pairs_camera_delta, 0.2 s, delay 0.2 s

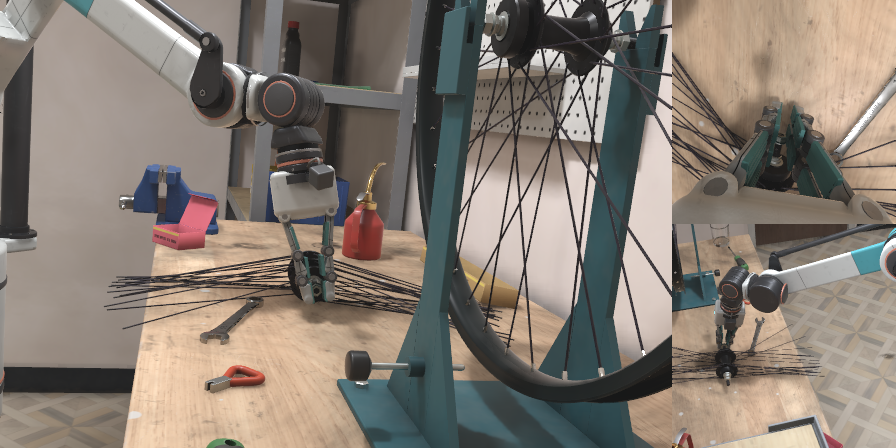R -26 85 962, 14 99 0, -99 13 -11, 14. Camera 275, 10 -98 -15

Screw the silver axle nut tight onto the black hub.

position x=+6 y=+1 z=+2 rotation rx=-4.4 ry=-4.8 rz=+31.4 grip=-14
